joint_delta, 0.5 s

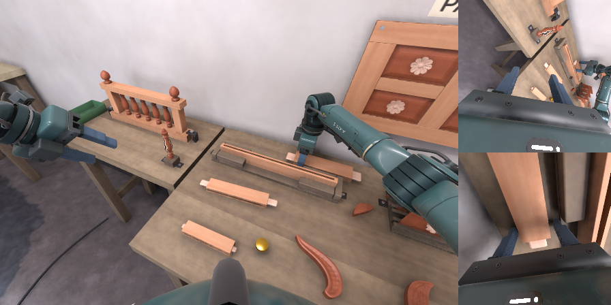R joints 67 21 -57 44 -122 90 132, 619 -255 19, 0 0 -100, -90 44 0, 72. L joints 28 71 -13 119 -90 75 50, 447 289 207, 43 -43 -79, 13 -84 53, 62. Torso joints 348. Base. Head 0 42. Camera 112 0 503, 74 0 -67, 0 -100 0

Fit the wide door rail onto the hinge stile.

R499500500500500499500475 B500500500 E500499
